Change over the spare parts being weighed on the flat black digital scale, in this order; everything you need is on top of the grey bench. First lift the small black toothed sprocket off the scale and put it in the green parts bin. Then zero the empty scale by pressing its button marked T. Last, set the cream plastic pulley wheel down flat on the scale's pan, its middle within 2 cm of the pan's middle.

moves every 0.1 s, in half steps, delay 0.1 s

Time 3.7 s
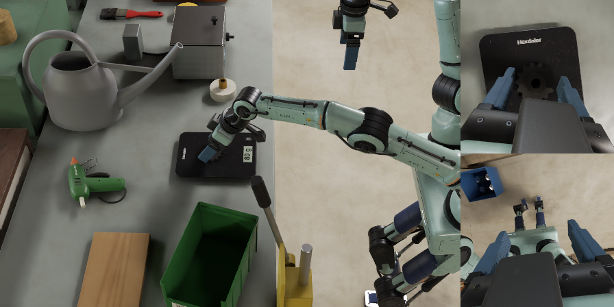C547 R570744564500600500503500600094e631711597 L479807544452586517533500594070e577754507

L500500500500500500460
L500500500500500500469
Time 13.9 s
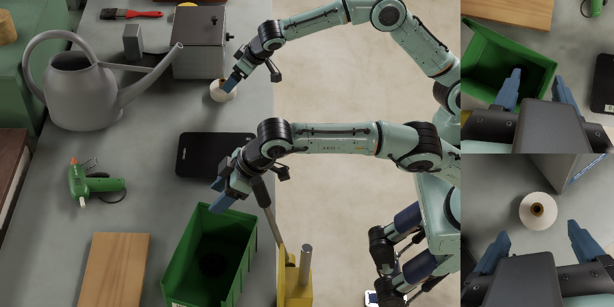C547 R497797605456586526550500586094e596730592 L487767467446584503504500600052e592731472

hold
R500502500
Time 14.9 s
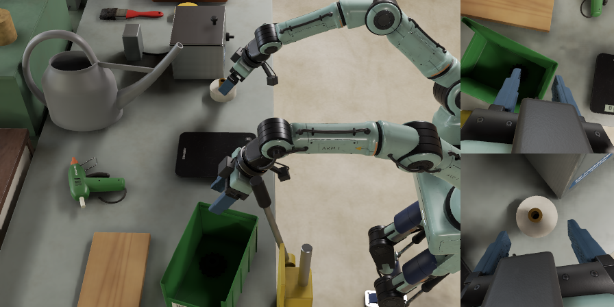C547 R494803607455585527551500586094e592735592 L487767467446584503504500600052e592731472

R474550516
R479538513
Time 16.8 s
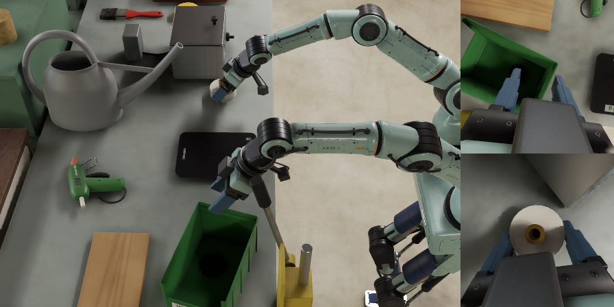C547 R489813610455585526551500586079e587741592 L487767467446584503504500600052e592731472

R517464490
R527438475
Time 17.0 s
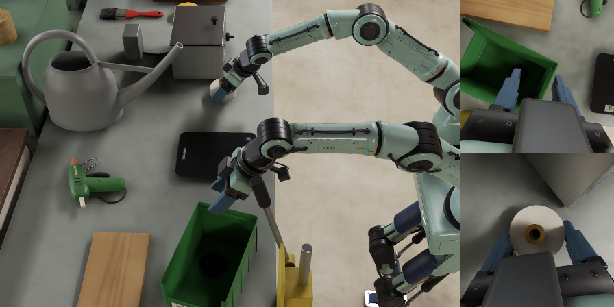C547 R490811610455585526551500586079e588739592 L487767467446584503504500600052e592731472

R529426457500496500500
R522438425500490500500 L500500500
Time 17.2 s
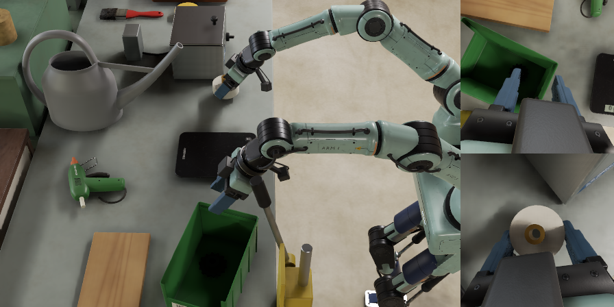C547 R492804607455585526550500587079e591735592 L487767467446584503504500600052e592731472

R506458395500484500500e516476477
R491480373500478500500
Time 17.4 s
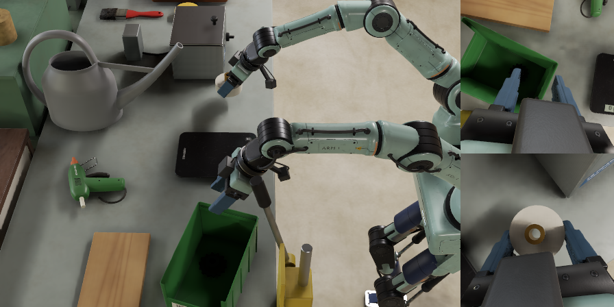C547 R493801601454585525548500588079e593733591 L487767467446584503504500600052e592731472

R484492366500476500500
R482498365500476500500
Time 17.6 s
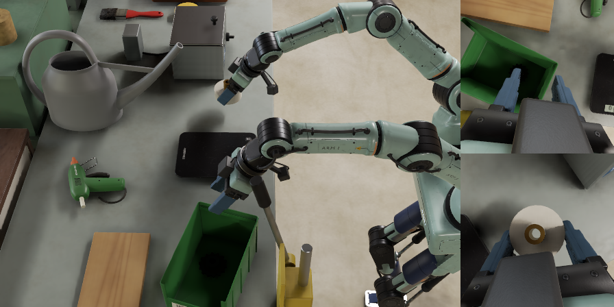C547 R492799590453585522542500591079e593732588 L487767467446584503504500600052e592731472

R482500365500476500500
R481498364500476500500
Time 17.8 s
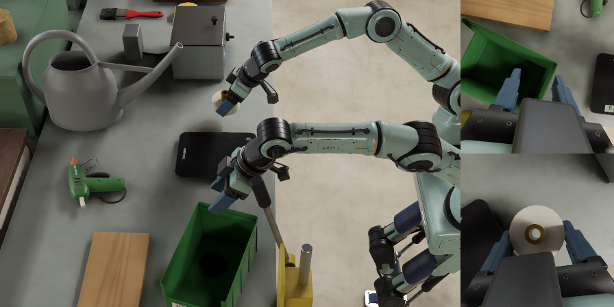C547 R490799576451585518534500594079e591733582 L487767467446584503504500600052e592731472

R481500367500476500500
R482500372499478502500
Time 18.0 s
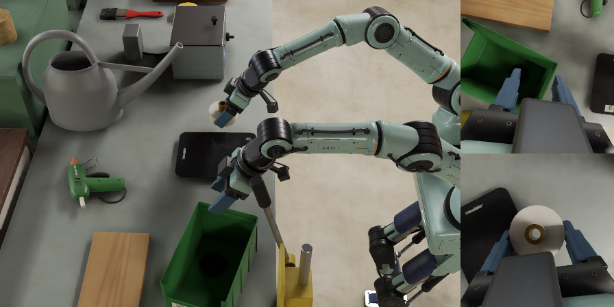C547 R489799564450586514526500596079e589736577 L487767467446584503504500600052e592731472

R483502385499480502500
R482506401499482502500
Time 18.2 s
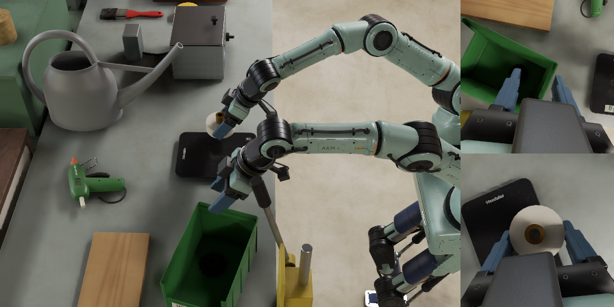C547 R487799554449585511521500598079e587738573 L487767467446584503504500600052e592731472

R480514422500484500500
R479522452
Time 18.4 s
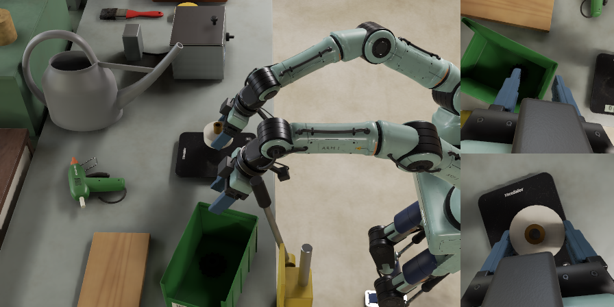C547 R486800548449585509517500599079e586739571 L487767467446584503504500600052e592731472

R481524475
R487518491
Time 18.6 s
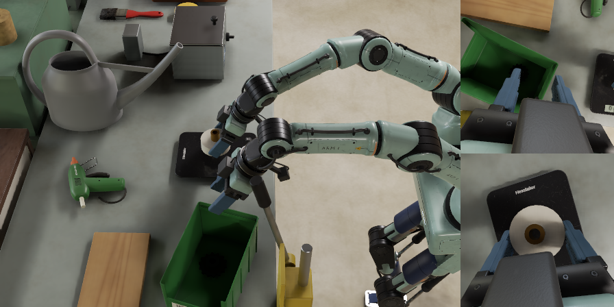C547 R484802544449585507514500599079e584743568 L487767467446584503504500600052e592731472

hold
hold
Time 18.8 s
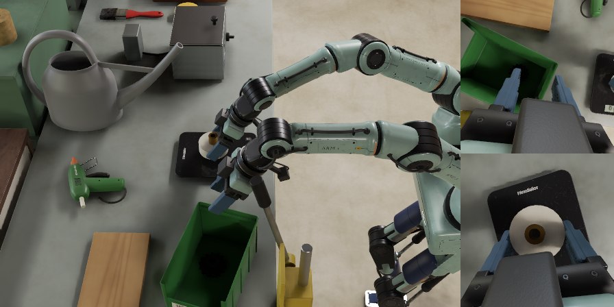C547 R483804543448585507514500599079e583745566 L487767467446584503504500600052e592731472

hold
R496508502
R491516503
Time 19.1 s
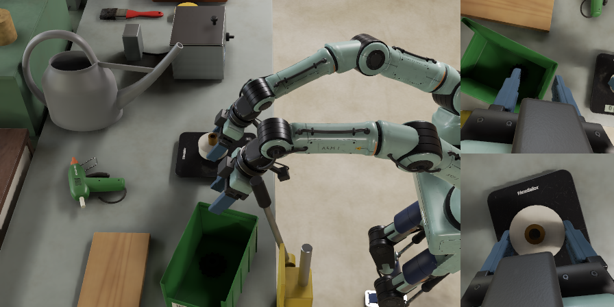C547 R483804543448585507514500599079e583745566 L487767467446584503504500600052e592731472

R486520503
R487518501
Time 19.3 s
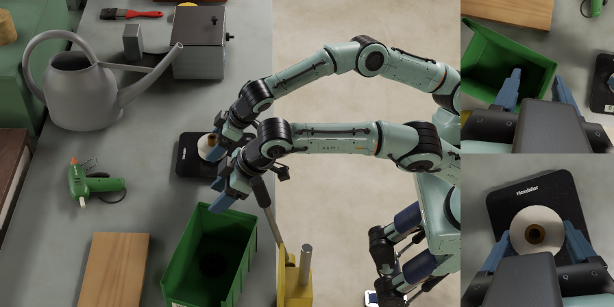C547 R482805543448585507514500599079e582746566 L487767467446584503504500600052e592731472

R490516500
R493510500
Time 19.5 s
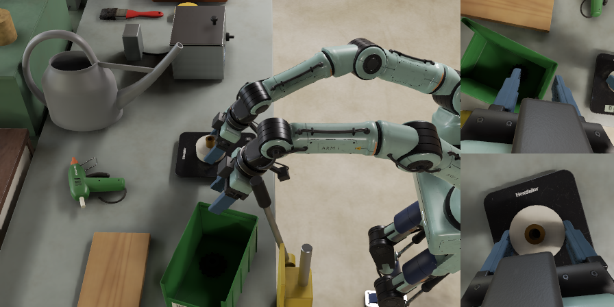C547 R481807543448585507514500599079e581749566 L487767467446584503504500600052e592731472

hold
hold
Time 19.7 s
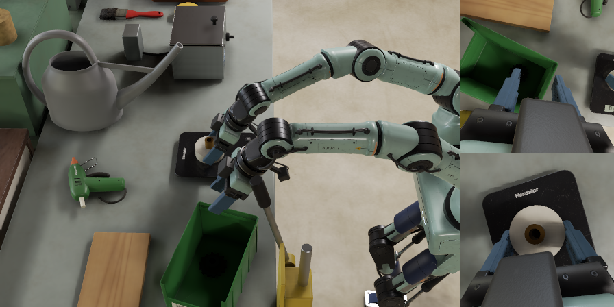C547 R480808543448585507514500599079e580749566 L487767467446584503504500600052e592731472

R500500500
hold
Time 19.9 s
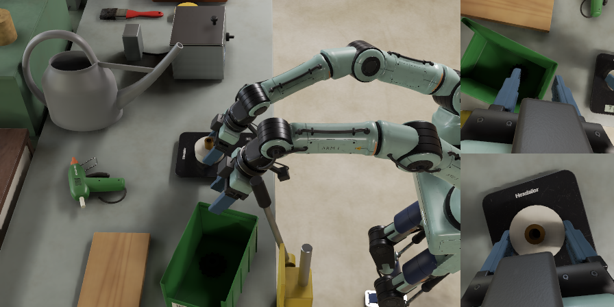C547 R480808543448585507514500599079e580750566 L487767467446584503504500600052e592731472

hold
R500500500500500500515
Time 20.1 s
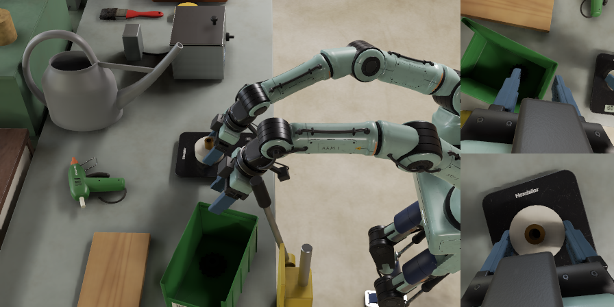C547 R480808543448585507514500599079e580750566 L487767467446584503504500600052e592731472

hold
hold
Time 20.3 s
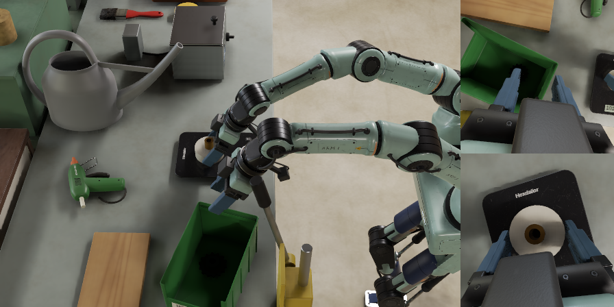C547 R480808543448585507514500599094e580750566 L487767467446584503504500600052e592731472

hold
R506492499
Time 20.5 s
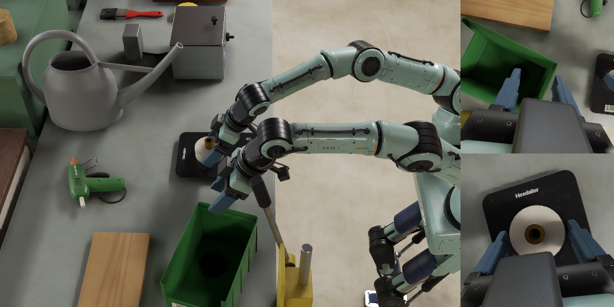C547 R480808543448585507514500599094e580750566 L487767467446584503504500600052e592731472

R513480499
R526458498
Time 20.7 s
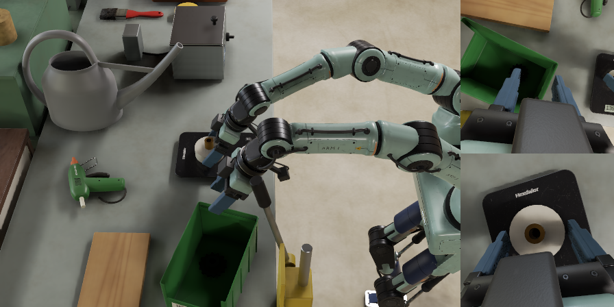C547 R481807543448585507514500599094e581748566 L487767467446584503504500600052e592731472

R539438495
R551420496
